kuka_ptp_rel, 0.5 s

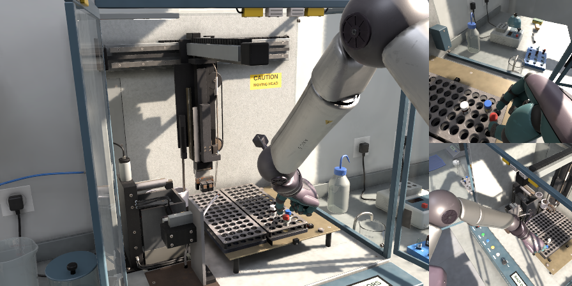R joints -57 50 -10 87 116 -36 -24, 550 400 74, 34 37 -86, 73 -68 0, 11, tips 15 29 124, 15 65 125, 6 44 74, -10 40 66, -21 39 60. Torso joints 811. Camera -308 236 496, 89 36 -28, 37 -93 -3

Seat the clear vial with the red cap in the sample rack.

PTP_REL {A1 -0.10, A2 1.85, A3 -0.30, A4 -0.54, A5 -1.10, A6 0.73, A7 1.86}
GRIP(11.0)
